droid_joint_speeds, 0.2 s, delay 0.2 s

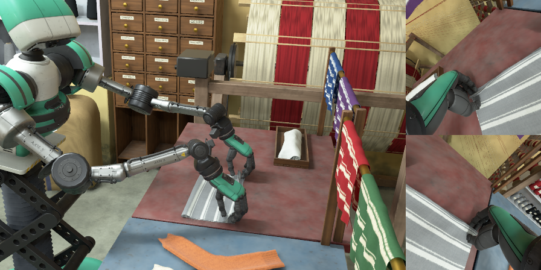R joints 64 15 -41 63 25 -71 29, 699 -127 822, -4 1 -100, 100 -1 -4, 15, tips 15 32 124, 21 62 125, 4 62 125, -13 62 122, -28 64 110. L joints 69 19 -53 62 34 -69 34, 697 127 821, -6 0 -100, -100 0 6, 21, tips 15 -29 124, 21 -65 125, 4 -65 125, -13 -65 121, -28 -67 109. Torso joints 210. Base. Camera 796 -1200 1513, -15 91 -39, 98 18 3

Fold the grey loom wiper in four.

[0.00, 0.00, 0.00, 0.00, 0.00, 0.00, 0.00, 0.67, 0.000, 0.000, 0.000, 0.000, 0.000, 0.000, 0.000, 0.000, 0.000, 0.000, 0.000, 0.000, -0.002, 0.009, 0.000, 0.00, 0.00, 0.00, 0.00, 0.00, 0.00, 0.00, 0.66, 0.000, 0.000, 0.000, 0.000, 0.000, 0.000, 0.000, 0.000, 0.000, 0.000, 0.000, 0.000, 0.000, 0.000, 0.000, 0.000, 0.000, 0.000, 0.00]
